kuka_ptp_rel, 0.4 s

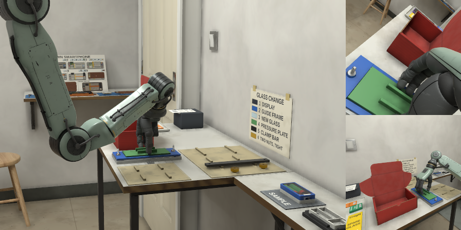R joints -16 11 110 36 -106 -58, 471 243 882, 0 -1 -100, 0 100 -1, 48, tips 19 22 149, 31 89 150, 8 90 150, -13 49 75. Torso joints 642. Camera 92 -1307 1288, 29 94 -18, 96 -29 1

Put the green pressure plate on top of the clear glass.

PTP_REL {A1 0.00, A2 0.21, A3 0.39, A4 0.10, A5 -0.48, A6 0.37}
GRIP(46.6)
SET_thumb({thumb_x 0.9, thumb_y 1.5, thumb_z 0.0})
SET_ring({ring_x 0.1, ring_y -0.1, ring_z 2.1})
